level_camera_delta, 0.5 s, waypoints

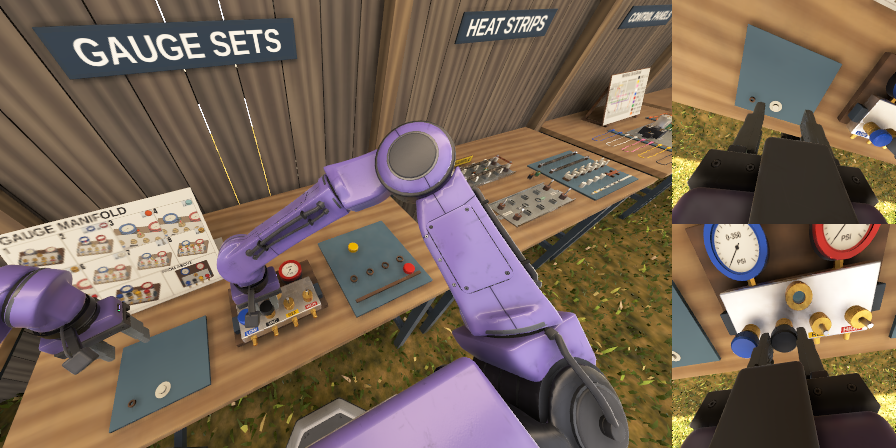R -177 552 247, -1 100 0, 90 0 43, 34. L -431 500 144, 0 100 0, 82 0 57, 50. Base. Camera 644, 0 72 70, 100 0 0

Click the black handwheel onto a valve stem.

R500497501499500499466 L500501502500500500500 B500500500
